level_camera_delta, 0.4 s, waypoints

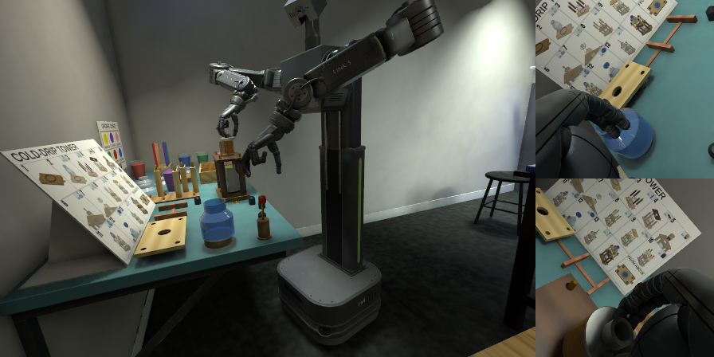R -155 45 969, -3 100 -2, -86 -3 -52, 28, tips 13 18 105, 20 60 106, 5 59 105, -9 34 54, -18 33 49. L -21 127 611, 0 100 0, 100 0 3, 65, tips 13 0 105, 20 -78 105, 5 -78 105, -8 -34 55, -18 -33 50. Base. Camera 1032, -2 24 97, 100 7 0

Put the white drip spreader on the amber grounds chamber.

R488493495500500500486t501514497i499494498m500493498r500500497l501501497 L500500500500502500501t500500500i500500500m500500500r500500500l501500499 B500500500
